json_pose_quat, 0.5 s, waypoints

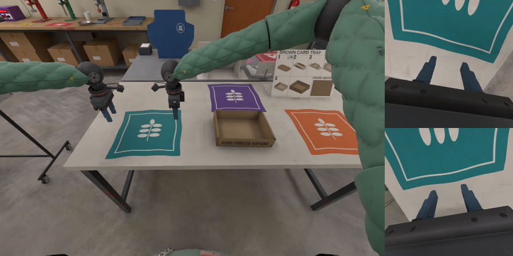R 711 85 116, 0 0 -100, 100 6 0, 50. L 692 395 117, 0 0 -100, -100 -6 0, 51. Base. Head 0 45. Camera 145 7 588, 70 0 -71, 0 -100 1
{"right": {"position": [0.711, 0.085, 0.116], "rotation": [0.001, -0.687, -0.727, 0.000], "gripper": 0.050}, "left": {"position": [0.692, 0.395, 0.117], "rotation": [0.002, 0.729, -0.685, 0.001], "gripper": 0.051}, "base": [0.000, 0.000, 0.000], "head": [-0.001, 0.784]}

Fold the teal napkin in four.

{"right": {"position": [0.711, 0.080, 0.015]}, "left": {"position": [0.693, 0.389, 0.014], "rotation": [0.000, 0.726, -0.687, 0.003]}, "head": [-0.002, 0.782]}
